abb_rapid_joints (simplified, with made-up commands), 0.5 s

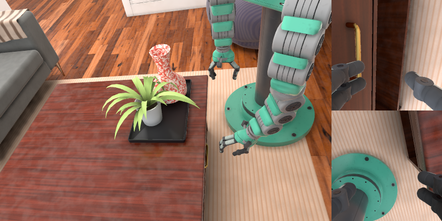R joints -34 20 -3 33 -11 -5 104, 365 0 267, 0 0 -100, 57 -82 0, 77, tips 0 -47 145, 12 46 146, -12 46 146. L joints 25 32 -4 25 -45 -15 -20, 559 227 95, 43 -40 -81, -59 55 -59, 49, tips 0 31 146, 12 -36 147, -12 -34 147. Camera 1001 681 1035, -29 -64 -71, -80 57 -19
T_ROB_R: MoveAbsJ [-33.6,20.2,-2.9,33.4,-10.9,-4.8,104.3], v10, fine, tool0;
T_ROB_R: g_MoveTo 76.5;
T_ROB_R: Set_thumb [0.0,-47.4,145.4];
T_ROB_R: Set_index [11.5,46.1,146.4];
T_ROB_R: Set_middle [-11.5,46.2,146.3];
T_ROB_L: MoveAbsJ [25.4,32.2,-4.2,24.6,-44.8,-14.8,-19.7], v10, fine, tool0;
T_ROB_L: g_MoveTo 48.8;
T_ROB_L: Set_thumb [0.0,31.2,145.5];
T_ROB_L: Set_index [11.5,-35.6,147.1];
T_ROB_L: Set_middle [-11.5,-33.8,146.9];

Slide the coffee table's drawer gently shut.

T_ROB_R: MoveAbsJ [-33.6,20.2,-3.0,33.4,-10.9,-4.9,104.3], v10, fine, tool0;
T_ROB_R: g_MoveTo 77.2;
T_ROB_R: Set_thumb [0.0,-47.7,145.4];
T_ROB_R: Set_index [11.5,46.8,146.3];
T_ROB_R: Set_middle [-11.5,46.6,146.3];
T_ROB_L: MoveAbsJ [28.4,31.0,-3.5,26.1,-47.3,-15.2,-22.6], v80, fine, tool0;
T_ROB_L: g_MoveTo 45.4;
T_ROB_L: Set_thumb [0.0,31.6,145.5];
T_ROB_L: Set_index [11.5,-31.1,146.7];
T_ROB_L: Set_middle [-11.5,-31.2,146.5];
